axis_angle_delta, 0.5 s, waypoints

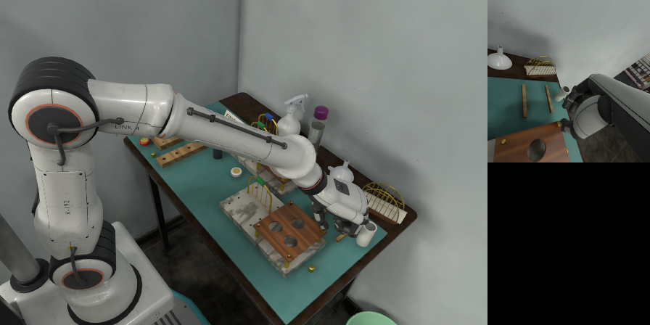R 577 -264 121, 5 -4 -100, 73 -68 7, 25, tips 21 45 175, 33 92 178, 9 91 178, -14 57 94, -31 55 85. Base. Camera 44 -465 808, 51 52 -69, 75 -66 5

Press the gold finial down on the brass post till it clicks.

position: 0.2 -0.3 0.7; rotation: -0.91 0.06 -0.41 0.7; gripper: 3.3; thumb: 0.2 -0.7 0.3; index: 0.0 0.1 0.0; middle: 0.0 0.0 0.0; ring: 0.0 0.1 -0.1; little: 0.0 0.0 0.0
base: 0.0 0.0 0.0
